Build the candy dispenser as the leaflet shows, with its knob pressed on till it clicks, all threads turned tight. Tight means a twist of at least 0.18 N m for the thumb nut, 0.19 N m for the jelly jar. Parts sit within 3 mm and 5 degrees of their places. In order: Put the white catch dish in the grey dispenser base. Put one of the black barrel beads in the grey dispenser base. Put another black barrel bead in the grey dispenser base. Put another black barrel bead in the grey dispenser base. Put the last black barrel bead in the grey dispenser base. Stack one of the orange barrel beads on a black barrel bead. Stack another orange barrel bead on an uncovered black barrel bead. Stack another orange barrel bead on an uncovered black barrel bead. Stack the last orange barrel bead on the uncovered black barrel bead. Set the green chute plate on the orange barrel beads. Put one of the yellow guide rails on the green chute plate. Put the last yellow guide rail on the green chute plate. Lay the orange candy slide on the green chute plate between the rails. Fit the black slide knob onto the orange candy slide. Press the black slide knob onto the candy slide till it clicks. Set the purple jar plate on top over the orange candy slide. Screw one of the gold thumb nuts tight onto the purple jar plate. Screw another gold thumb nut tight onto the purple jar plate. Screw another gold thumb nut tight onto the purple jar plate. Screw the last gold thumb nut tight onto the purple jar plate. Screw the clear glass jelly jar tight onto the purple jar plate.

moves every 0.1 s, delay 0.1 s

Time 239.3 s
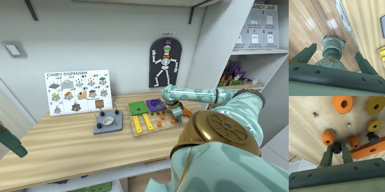C532 R556611360542591504493499600025e596551324 L429550265500600500552500585110e412495195 E440532

R500497500
R500484500
R498470499500499501500
R491465498499494504500e502490498
R484468498499489507500e502493498
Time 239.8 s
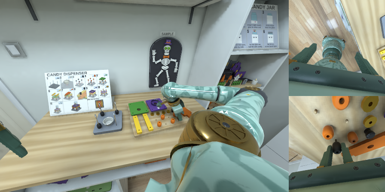C532 R555603360541591504492499600025e596547324 L429550265500600500552500585110e412495195 E440532

R478479499498486509500e501496500
R476489498497484510500e498503502
R475496497497484510500
R475496497497484511500
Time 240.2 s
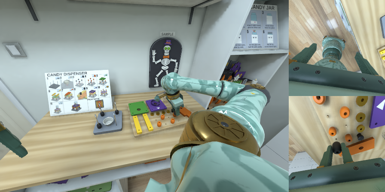C532 R546596360527596508471500596025e596548324 L429550265500600500552500585110e411495195 E440532

R476496497496484511500
R476496497495484510500
R475496497495484509500e493512508
R475495496494483509500e492510508
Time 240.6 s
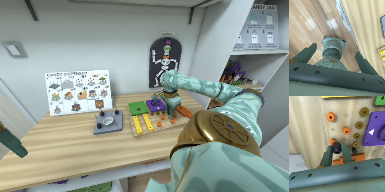C532 R536595359512599507450500587025e594552326 L429550265500600500552500585110e411495195 E440532

R475495495494483508500e491506510
R475495495495482506500
R474495496497482504500
R474494496498481502500
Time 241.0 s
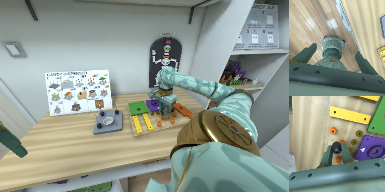C532 R525593357501600501430500571025e589553332 L429549265500600500552500585110e412495195 E440532

R474494496499481501500
R474495496500481501500
R474495496500480501500
R474495496500480500500
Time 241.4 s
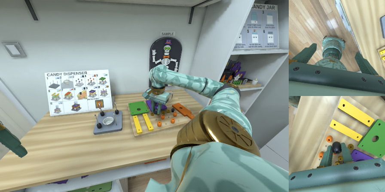C532 R514590356500600500413500549025e582549339 L429549265500600500552500585110e412495195 E440532

R474494496500481500500
R474494496500481500500
R474494496500481501500
R474495496500481501500
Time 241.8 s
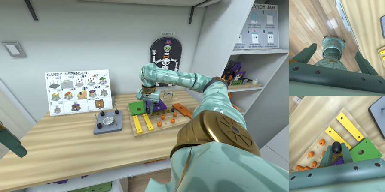C532 R503588355500600500403501523025e572545346 L429549265500600500552500585110e412495195 E440532

R474495497501481501500
R475495497503481500500
R476495498505482501500
R476495498507482501500
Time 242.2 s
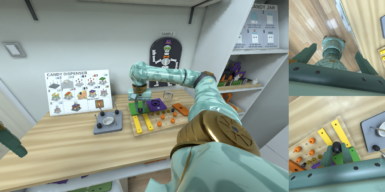C532 R493586354500600502400500496025e563541351 L429550265500600500552500585110e412495195 E440532

R477495499509483502500e482490507
R477495499511484503500e484490506
R477495499511484504500e487492505
R477495499510484504500e486494504
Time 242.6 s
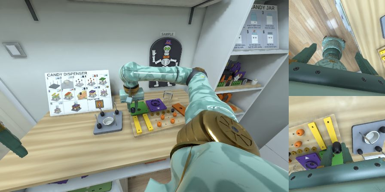C532 R481585354495598517405500469025e555538354 L429550265500600500552500585110e411495195 E440532

R476494499509484505500
R476494499509483506500
R477495498510483506500
R477495498509484506500
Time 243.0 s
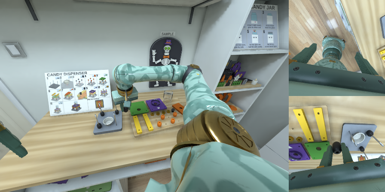C532 R471582353483595528415500447025e550536355 L429550265500600500552500585110e412495195 E440532

R480496498507487505500
R485496499505490505500
R492497499
R498498499501498501500
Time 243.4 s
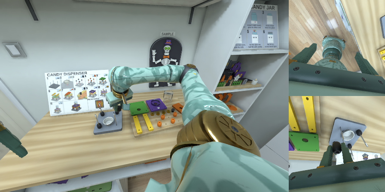C532 R465581353473591532424500435025e548536355 L429550265500600500552500585110e412495195 E440532

hold
hold
R489501502
R479504503501500500500
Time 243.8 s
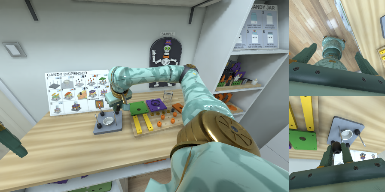C532 R464581353473591532424500435025e547536355 L429550265500600500552500585110e411495195 E440532

R481507502
R490509501
R497508500
R500509500
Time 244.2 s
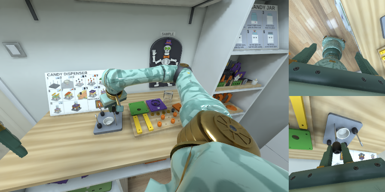C532 R458584354473591533424501435025e541536356 L429550265500600500552500585110e412495195 E440532

R500512499
R500516499
R501522500
R501527500
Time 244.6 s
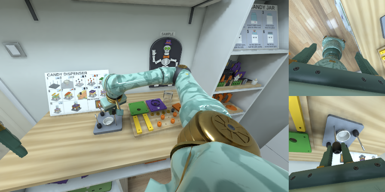C532 R457591354473591533424501435025e541538357 L429550265500600500552500585110e412495195 E440532

R501529500e500506501
R500529500
R500529499
R501529499
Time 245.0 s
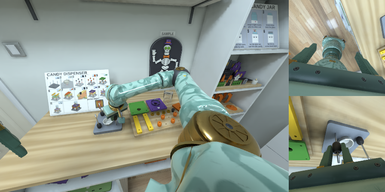C532 R458601354473591533424501435025e540541357 L429549265500600500552500585110e412495195 E440532

R501523500
R501516500
R501507499
R501502499
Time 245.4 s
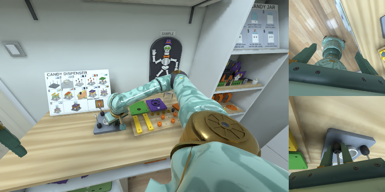C532 R458610354473590533424501435024e539543357 L429549265500600500552500585110e412495195 E440532

R501501500500501500500
hold
hold
R501501500500500500510
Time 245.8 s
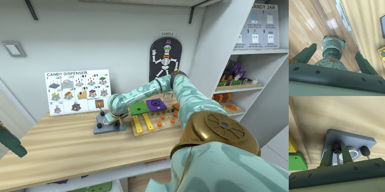C532 R458610354473590533424501435024e539544357 L429549265500600500552500585110e412495195 E440532

R501501500500500500509
R500500500
hold
R500496499
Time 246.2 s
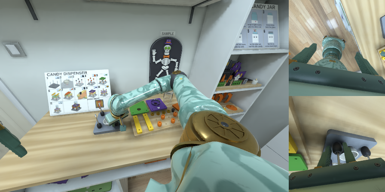C532 R458611354473590533424501435033e539544357 L429549265500600500552500585110e412495195 E440532

R500484500
R500470500
R500456500
R501449500
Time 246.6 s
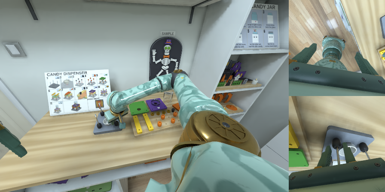C532 R458602354473590533424501435033e541540357 L429549265500600500552500585110e412495195 E440532

R504446500499500499500
R510450501499499499500
R526468505497498497500
R542490508494498495500
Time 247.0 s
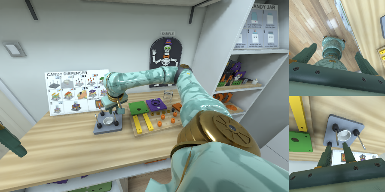C532 R461582355473591532424501434033e547536356 L429549265500600500552500585110e412495195 E440532

R551506509493498494500
R553514509493497494500
R553518509493497493500
R554518509493497493500
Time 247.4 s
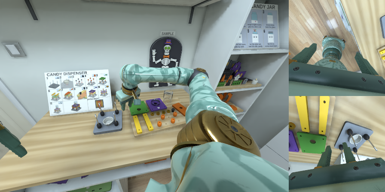C532 R481584358479595522427500432033e566542350 L429549265500600500552500585110e412495195 E440532

R554518509493497493500
R553517509493497493500
R553517509494497493500e533515476 Le499500500
R553517509494497493500e530515475
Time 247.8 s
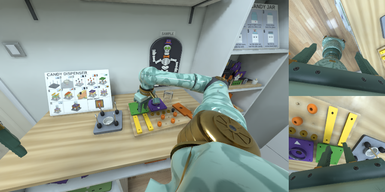C532 R503592361488599511430500428033e581548340 L429549265500600500552500585110e412495195 E440532

R552517509494497494500e525513476
R551517509494497493500e523509477
R542513508495498494500e517506482
R532510506496499495500e510505488
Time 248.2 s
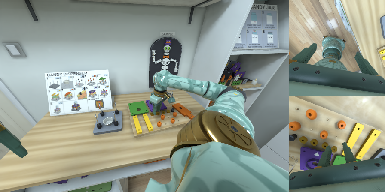C532 R524600365496600502433499425033e591553330 L429550265500600500552500585110e411495195 E440532

R518505503e505502494
hold
hold
hold
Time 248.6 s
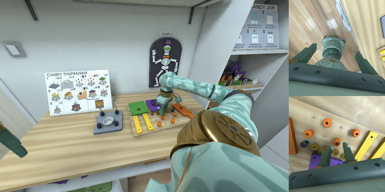C532 R531602366499600499434499425033e592554329 L429550265500600500552500585110e411495195 E440532

R501511500
R502522500500500499500
R501524500
R500519500
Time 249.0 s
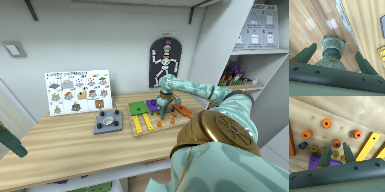C532 R531607366501600499434500425033e592555329 L429550265500600500552500585110e411495195 E440532

R500510500501500500500
hold
R500500499
hold
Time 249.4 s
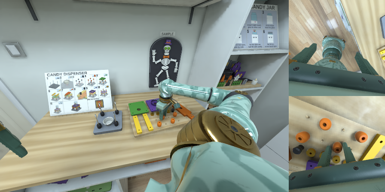C532 R531611366501600500434500425033e592555328 L429550265500600500552500585110e411495195 E440532

R500500500500500500484
hold
hold
hold
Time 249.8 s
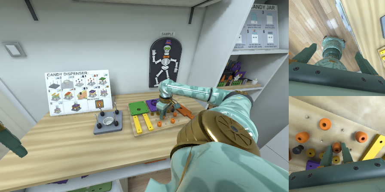C532 R531611366501600500434500425025e592555329 L429550265500600500552500585110e411495195 E440532

R500491500e501502499
R499477500
R492466498500499500490
R479462494
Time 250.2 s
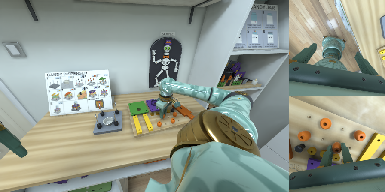C532 R530606366500600500434500425025e591553329 L429550265500600500552500585110e411495195 E440532

R464467491499498500500
R454478490499497500500
R450485489500497500500
R448487489500497500500
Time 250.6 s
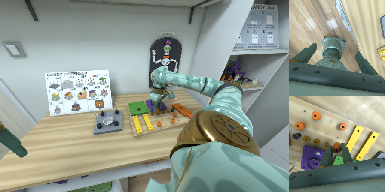C532 R512593363501600500436500423025e580546341 L429550265500600500552500585110e411495195 E440532

R447487489
R448487489500498501500
R449487489500497501500
R448487488500497500500
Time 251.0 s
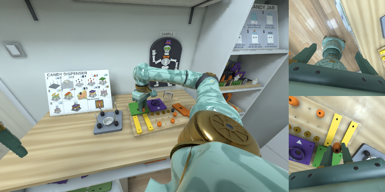C532 R493588359501600500439500421025e561541352 L429550265500600500552500585110e411495195 E440532

R447487488500497500500e449483515
R448487489501497501500
R454488491501497501500
R463491492
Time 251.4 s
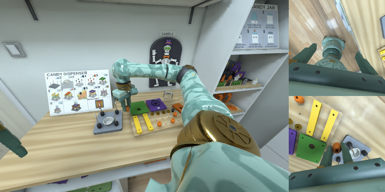C532 R471583355501600500442501418025e540535356 L429550265500600500552500585110e412495195 E440532

R476494495500499501500
R489497497
hold
R501499500
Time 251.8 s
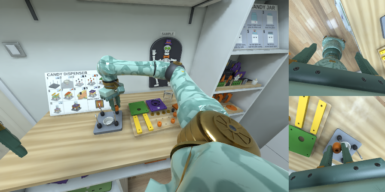C532 R463581353500600500443500418025e534533357 L429550265500600500552500585110e412495195 E440532

hold
R496501500
R488503501501500500500
R487506501
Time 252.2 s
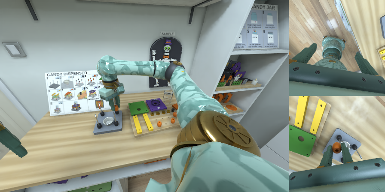C532 R461581353500600500444500417025e532533357 L429550265500600500552500585110e411495195 E440532

R492509501
R499511500
R501510500
R501514500
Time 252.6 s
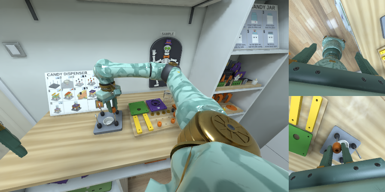C532 R458585354500600501444501417024e530535357 L429550265500600500552500585110e411495195 E440532

R500523500
R500529500
R501531500
R501528499
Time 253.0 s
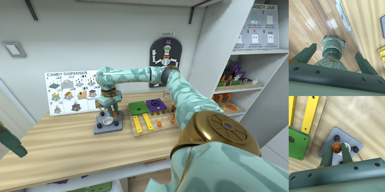C532 R458595354501600501444501417024e530540357 L429550265500600500552500585110e411495195 E440532

R500521499
R500513500
hold
hold
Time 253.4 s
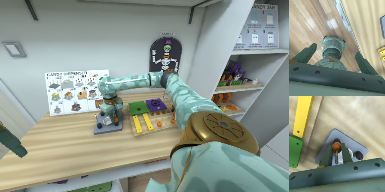C532 R458603354500600501444501417024e530543357 L429550265500600500552500585110e411495195 E440532

hold
R501500499500500500510
R501500499500500500509
hold
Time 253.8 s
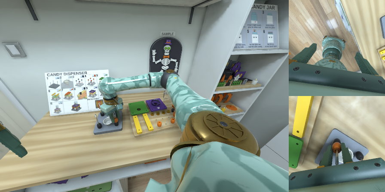C532 R459603354500600501444501417034e530543357 L429550265500600500552500585110e411495195 E440532

hold
R500491500
R500477500
R501462500
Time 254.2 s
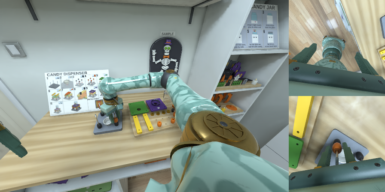C532 R459599354500600501444501417033e530541357 L429550265500600500552500585110e411495195 E440532

R503452500500501500500
R514456503500504500500
R532471507500509500500
R546490510500513500500
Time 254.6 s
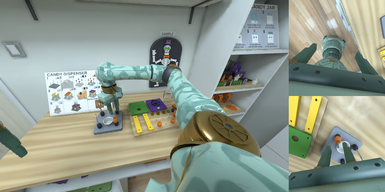C532 R462584355500600502440501420033e537536357 L429550265500600500552500585110e412495195 E440532

R553503511500514500500
R553510511500514499500
R553512511500515499500
R554512511500515499500
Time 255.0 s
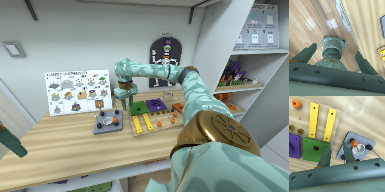C532 R483585359499600502426501433033e557540353 L429550265500600500552500585110e411495195 E440532

R554512510499515499500
R553512510499515499500
R553512511500515500500e543515474
R553512511500515500500e541516472
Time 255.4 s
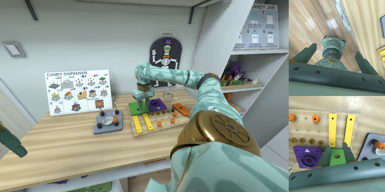C532 R505590363500600501413500451033e577546343 L429549265500600500552500585110e411496195 E440532

R553512511500515500500e537515470
R553511511500515500500e533513470
R553511511500514499500e529513469
R552512511500514499500e524512471
